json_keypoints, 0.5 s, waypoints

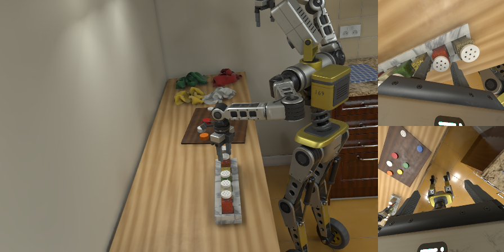R 391 -103 518, 0 0 -100, 0 -100 0, 110. L 83 574 121, 0 0 -100, 15 -99 0, 50. Base. Camera -936 1505 974, 72 -54 -45, -64 -75 -13
{"right": {"points": [390.5, -102.7, 638.2, 390.7, -37.7, 518.2, 390.4, -167.7, 518.2]}, "left": {"points": [83.2, 573.6, 240.6, 88.0, 539.0, 120.5, 77.2, 608.3, 120.7]}, "base": [0.0, 0.0, 0.000]}

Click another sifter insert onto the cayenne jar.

{"right": {"points": [390.3, -103.7, 638.3, 390.5, -38.5, 518.4, 390.3, -168.5, 518.2]}, "left": {"points": [82.5, 572.6, 248.1, 87.5, 538.2, 128.0, 76.7, 607.4, 128.2]}, "base": [-0.1, -0.1, 0.000]}
